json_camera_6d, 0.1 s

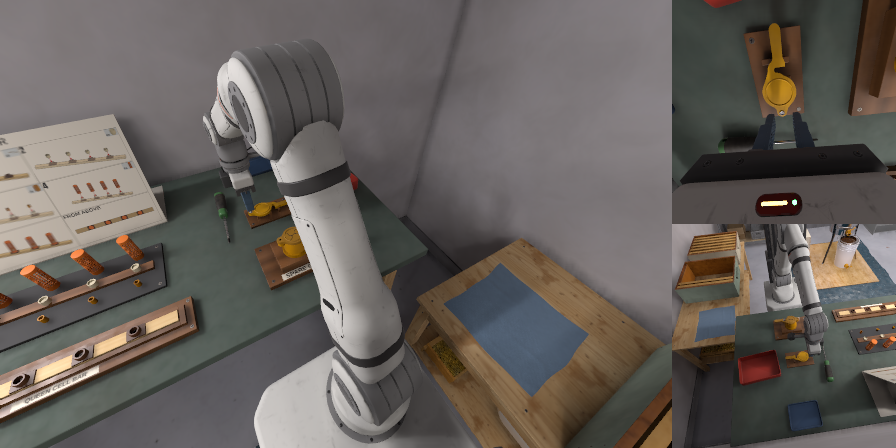R -246 -59 732, -1 69 72, 45 65 -61, 25. Camera 562, 0 -68 -73
{"arm": {"position": [-0.246, -0.059, 0.732], "rotation": [0.893, -0.321, 0.315, 0.449, 0.649, -0.614], "gripper": 0.025}}

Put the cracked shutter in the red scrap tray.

{"arm": {"position": [-0.223, -0.067, 0.707], "rotation": [0.989, -0.028, 0.146, 0.124, 0.696, -0.707], "gripper": 0.028}}
